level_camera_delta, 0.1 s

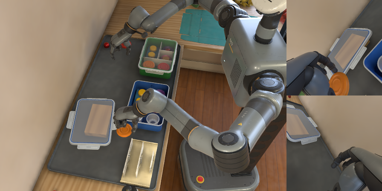R -110 982 1052, -1 100 1, -94 -1 -33, 37, tips 17 10 124, 27 83 125, 6 44 75, -13 40 67. L -74 1005 641, -9 98 -20, 96 3 -27, 39, tips 15 -8 124, 27 -82 125, 6 -45 63, -14 -42 56. Camera 1126, 0 78 63, 100 0 0

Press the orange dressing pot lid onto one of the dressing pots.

R500500500500500500501t500499500i500500500m500500501r500500500 L521501544500533500485t501492500i499508499m500500500r500500500
